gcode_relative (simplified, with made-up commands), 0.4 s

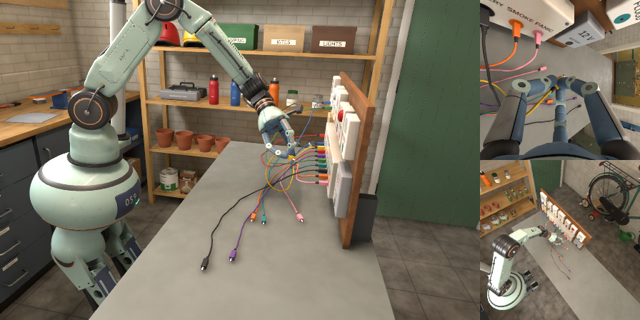R 580 11 171, 54 -58 -62, -41 -82 41, 5, tips 0 -13 145, 4 2 144, -11 8 146. Base. Camera 621 -855 477, -19 91 -36, 98 22 3

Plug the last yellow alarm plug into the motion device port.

G91 G1 X0.9 Y93.9 Z40.7 A0.3 B0.0 C17.7 S0.0
M100 (thumb) 0.0 1.4 -0.4
M100 (index) -2.3 -1.5 -0.6
M100 (middle) 2.6 -2.5 -1.3
